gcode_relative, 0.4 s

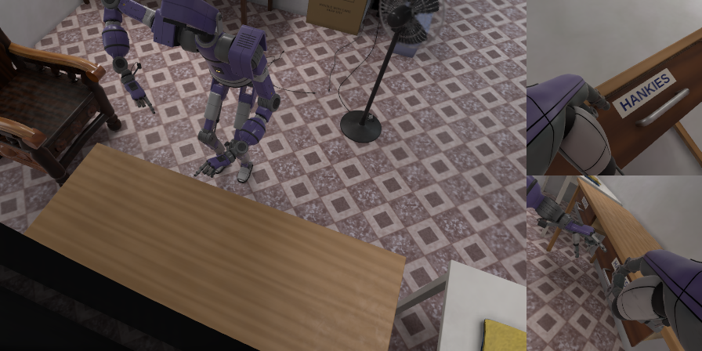R 326 -260 871, 14 22 -97, 52 82 26, 0, tips 33 78 94, 29 110 121, 6 41 64, -10 38 59. L 482 120 714, 67 -35 -66, -58 31 -75, 75, tips 15 14 122, 16 -108 123, 6 -43 74, -10 -40 66. Base. Camera 1195 712 2184, -48 -19 -86, -39 92 1

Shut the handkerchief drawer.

T2 G91 G1 X-28.6 Y15.3 Z17.1 A2.3 B3.5 C-2.4 S70.5
T2 M100 (thumb) 0.2 -1.1 1.2
T2 M100 (index) -0.5 1.4 0.7
